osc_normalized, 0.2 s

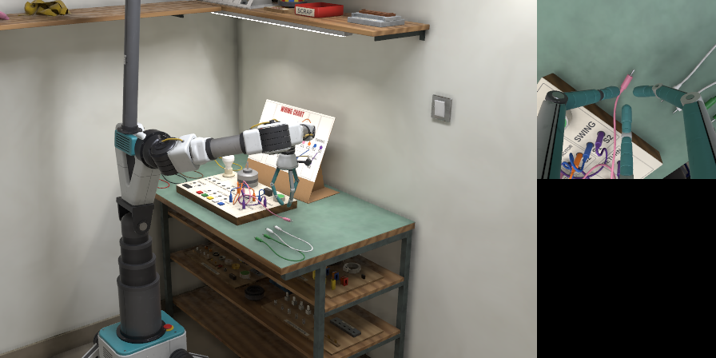R 525 -263 898, 0 0 -100, -98 -21 1, 22, tips 0 -18 199, 15 9 200, -15 9 200. Base. Camera -1108 -2290 1935, 57 75 -34, 79 -61 0

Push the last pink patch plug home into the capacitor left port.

[-0.002, -0.008, -0.096, -0.007, -0.010, -0.001, 0.75, 0.000, 0.000, 0.000, 0.000, 0.000, 0.000, 0.000, 0.000, 0.000, 0.000, 0.000, 0.000]
